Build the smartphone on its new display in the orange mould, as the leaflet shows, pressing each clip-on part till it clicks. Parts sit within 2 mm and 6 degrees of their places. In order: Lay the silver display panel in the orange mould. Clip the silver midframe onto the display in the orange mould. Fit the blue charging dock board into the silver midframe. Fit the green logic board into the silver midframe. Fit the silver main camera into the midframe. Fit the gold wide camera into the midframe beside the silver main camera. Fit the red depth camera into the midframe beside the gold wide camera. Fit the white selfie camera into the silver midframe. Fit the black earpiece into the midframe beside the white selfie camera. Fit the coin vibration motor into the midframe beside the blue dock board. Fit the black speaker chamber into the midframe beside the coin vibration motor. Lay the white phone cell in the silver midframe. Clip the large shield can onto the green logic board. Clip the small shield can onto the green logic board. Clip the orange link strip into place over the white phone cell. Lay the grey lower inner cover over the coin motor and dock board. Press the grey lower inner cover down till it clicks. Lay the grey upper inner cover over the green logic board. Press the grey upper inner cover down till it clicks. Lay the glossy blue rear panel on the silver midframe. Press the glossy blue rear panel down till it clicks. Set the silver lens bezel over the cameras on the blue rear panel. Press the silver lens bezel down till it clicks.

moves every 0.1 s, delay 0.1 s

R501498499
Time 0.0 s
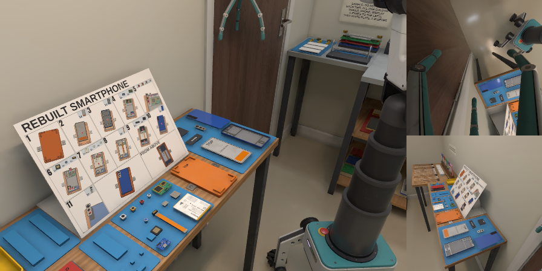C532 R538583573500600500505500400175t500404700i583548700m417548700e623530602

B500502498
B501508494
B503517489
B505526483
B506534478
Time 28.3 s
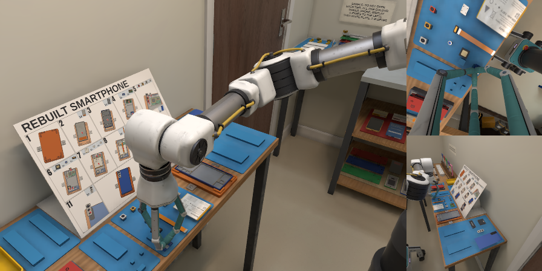C532 R479645368500600500583499444000t500496698i505503698m496503699e546570430

hold
R500498499t500505498i495497498m505496498
R501495499t500510496i488493495m512492495
R503486502t500515494i482490492m518489491e499491507
R507479507t500516493i481489491m519488490
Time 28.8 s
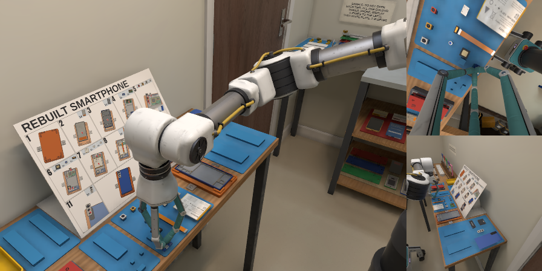C532 R479644368500600500583499444000t500495700i505503700m496503700e546569430

R515479522500500501500t500515494
R525486535499500501500
R532491544t500507498i492495497m509494496
R535493547498500500500t500504499i495497498m506496498
R535495547498500500500m506496497
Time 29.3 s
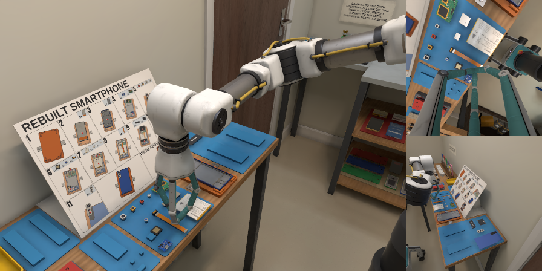C532 R488637381499600499583500444000t500496700i505503700m496503700e553566443

R534497548498500500500m506496497
R534498547498500500500t500505498
R534499548m506496497
R534501547499500500500
R534502547499500500500t500504498
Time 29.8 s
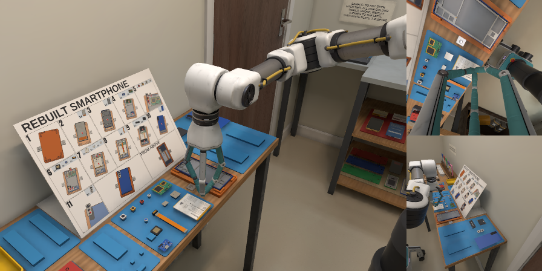C532 R503636403498600495583499444000t500495700i506503700m496504700e574565462

R533503545498500500500
R531503543
R525502535499500500500
R519501526
R511501514
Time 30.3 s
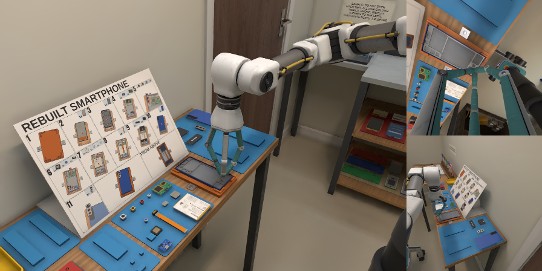C532 R516638423497600493583498444000t500495699i506503700m496504700e595562474

R505500505500500500500
hold
hold
R500506498
R500512499
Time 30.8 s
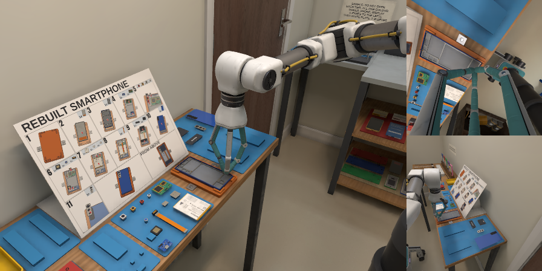C532 R518638425497600493583498444000t500495699i506503700m496504700e600562476

R500513499
R499508499
R499504499
R500503499m506497497
R500502500
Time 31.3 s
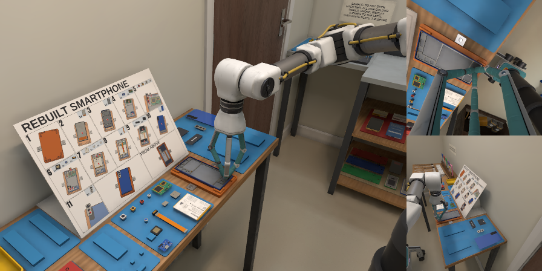C532 R518643425497600493583498444000t500495699i506503700m496504700e599564475

R499501501
hold
R501499501
R501499499503500501500
R502500497506500501500
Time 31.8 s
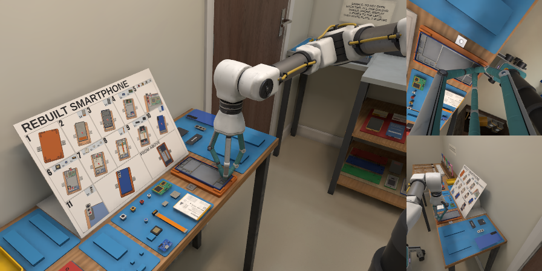C532 R517644426497600493583498444000t500495699i506503700m496504700e600564475

R501500494508500502500
R501500494509500502500
hold
hold
hold
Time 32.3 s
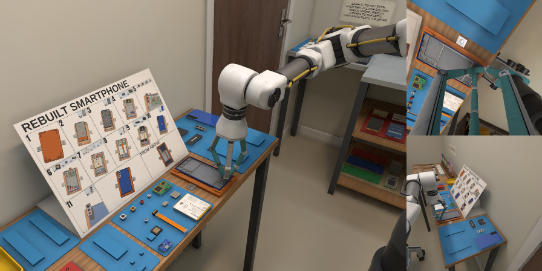C532 R518644426495600503583506444000t500495699i506503700m496504700e598565474

hold
Rt500502498i496497497m504497498
Rt500497499i501500498m499501499
Rt500491500i506503500m492504500
Rt500490501i507504501m491506501
Rm493504501
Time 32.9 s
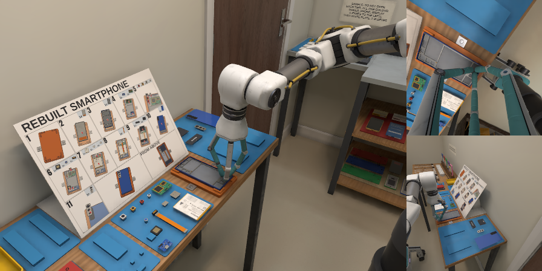C532 R518644426495600503583506444009t500488699i509505699m491506699e597565474

Ri503502500
R501495498
R502488496t500501500m498500500
R505483493500501499500m499500500
R508482489499501498500
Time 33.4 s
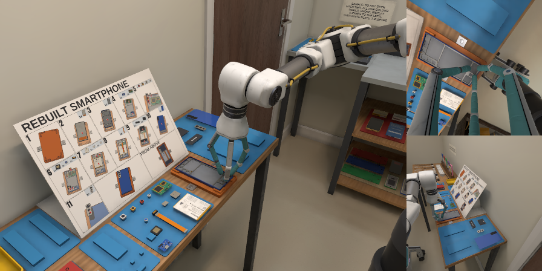C532 R518642425495600503582506444018t500484699i513507699m486508700e597565474

R508486489i499500500m501499500
R506492492499500498500
hold
hold
hold
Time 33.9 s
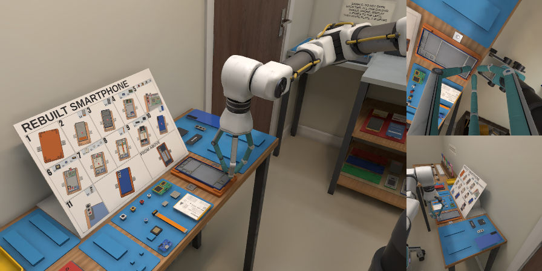C532 R521638422497600502582503443017t500485699i513507699m487507700e597563474

R494506505500501497500m501500500
R488512511499501495500t500504499i495497499m506496498
R488514510t500501500i499500500m501500500
R494511505
R500506500m497502501
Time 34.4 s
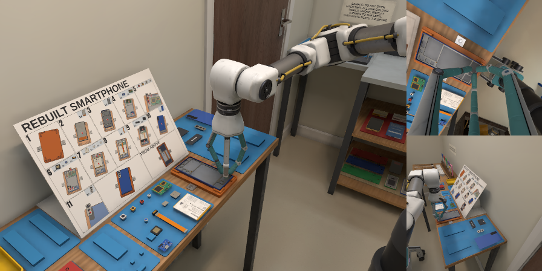C532 R518642425502600501582499442012t500487699i510506699m490506699e594564473

R501502499501500500500
hold
hold
R500499499500500500500
Rt500502500i499499500m503498500
Rt500505500i497498500m504497500
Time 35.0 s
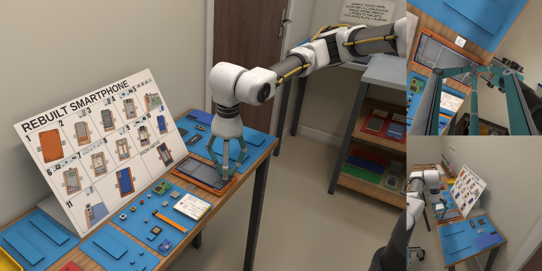C532 R518643426502600502582499442015t500486699i511507699m488507700e593564473

Rm505497500
Rt500505500i497498500m505497500
Rt500505500i497498500m505497500
Rt500505500i497498500m505497500
Rt500505500i496498500
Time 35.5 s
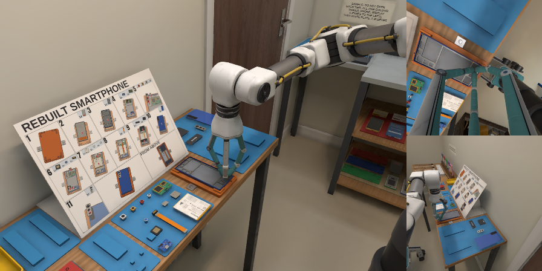C532 R518643426502600501582499442002t500493699i507504699m495503700e594564473

Rt500504500i496498500m503498499
Rt500502500i499499500
Rt500506497i494496497m508495496
Rt500507497i494496497
R500497498
R500494498
R500487498
R501482499499500501500
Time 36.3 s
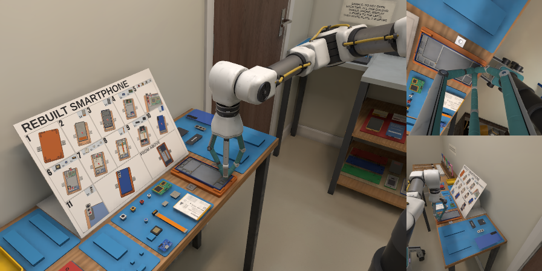C532 R518642425502600501582499442000t500495700i506504700m496503700e593564473

R502486499495500503500
R504494499492500505500t500506498i494496498
R503499499493500505500t500505498
R502500499496500503500
hold
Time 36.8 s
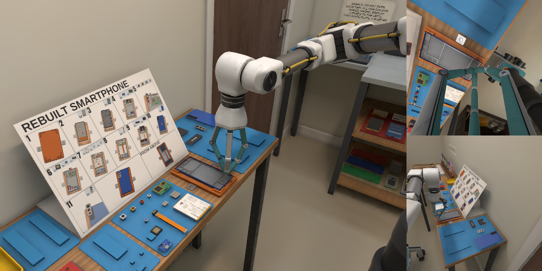C532 R518638425497600494582499442000t500495700i506503700m496503700e599562475

Rm507496497
hold
R500500499
R500505498
R500511498t500505498
R501512498
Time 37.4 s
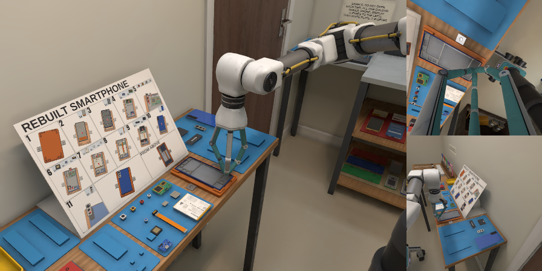C532 R518640425497600493582499442000t500495700i506503700m496503700e600563475

R501508499
R501505499
R500504499
R499502499
R498500500t500504498m506497497
